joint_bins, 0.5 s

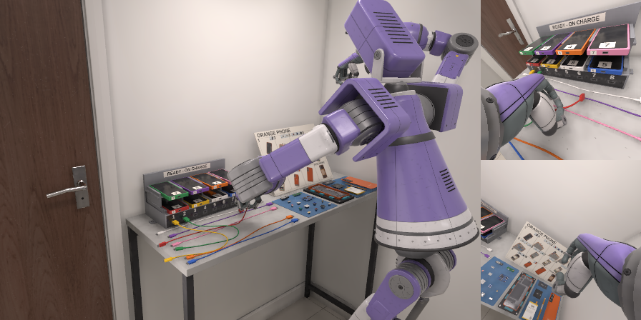R joints 17 126 27 114 112 -67 39, 400 -274 1331, 0 0 -100, 100 0 0, 11, tips 17 28 106, 17 66 108, 6 43 74, -10 40 66. L joints 57 56 -74 122 15 -84 121, 439 212 898, 20 -21 -96, -70 -72 1, 0, tips 18 -39 106, 19 -51 108, 7 -45 64, -10 -43 57. Torso joints 504. Base. Camera -479 1000 1428, 74 -61 -27, -63 -77 1

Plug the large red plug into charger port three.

129 128 128 128 128 127 128 31 128 128 128 128 128 128 128 128 128 128 128 128 134 150 114 136 131 187 82 0 128 128 128 128 128 128 128 128 128 128 128 128 127 128 128 128
